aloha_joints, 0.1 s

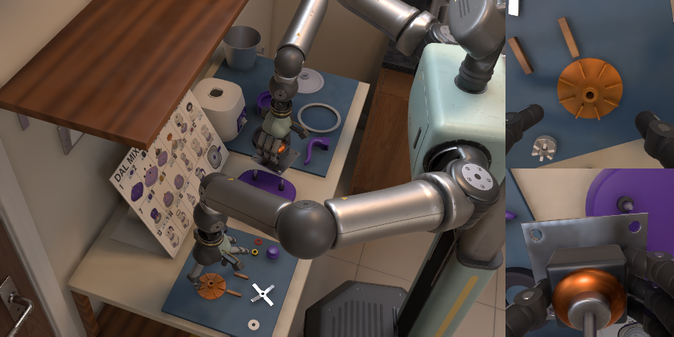R joints 107 33 -116 118 -69 5 111, 452 -151 135, 0 -1 -100, 47 88 -1, 51, tips 0 -35 145, 23 34 147, 0 34 147, -23 34 147. L joints 104 34 -127 91 -60 11 20, 570 247 78, 0 0 -100, 59 81 0, 75, tips 0 47 145, 23 -102 129, 0 -46 147, -23 -102 129. Torso joints 812. Base. Camera 427 989 1291, 5 -67 -74, -99 -13 5
[1.812, 0.594, -2.222, 1.587, -1.048, 0.184, 0.348, 0.60, 0.000, 0.047, 0.145, 0.023, -0.102, 0.129, 0.000, -0.046, 0.147, -0.023, -0.102, 0.129, 1.876, 0.575, -2.026, 2.066, -1.213, 0.085, 1.937, 0.41, 0.000, -0.035, 0.145, 0.023, 0.034, 0.147, 0.000, 0.034, 0.147, -0.023, 0.034, 0.147, 0.812, 0.000, 0.000, 0.000]

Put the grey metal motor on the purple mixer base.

[1.812, 0.595, -2.222, 1.590, -1.048, 0.183, 0.350, 0.60, 0.000, 0.048, 0.145, 0.023, -0.103, 0.129, 0.000, -0.046, 0.147, -0.023, -0.102, 0.129, 1.851, 0.472, -2.000, 2.086, -1.197, 0.062, 1.919, 0.29, 0.000, 0.001, 0.131, 0.023, 0.013, 0.142, 0.000, 0.012, 0.142, -0.023, 0.012, 0.142, 0.812, 0.000, 0.000, 0.000]
